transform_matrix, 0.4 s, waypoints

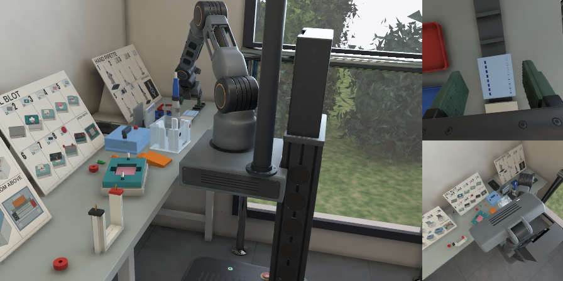R 361 -463 73, 3 -51 -86, -100 -6 0, 73. Base. Camera -199 1250 605, 24 -90 -37, -96 -27 4
matrix: 0.051 -0.998 0.029 0.361 -0.860 -0.059 -0.507 -0.463 0.508 0.001 -0.862 0.073; gripper: 0.073
base: 0.000 0.000 0.000

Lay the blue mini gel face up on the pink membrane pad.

matrix: 0.044 -0.999 0.024 0.360 -0.861 -0.050 -0.506 -0.461 0.507 0.002 -0.862 0.035; gripper: 0.072
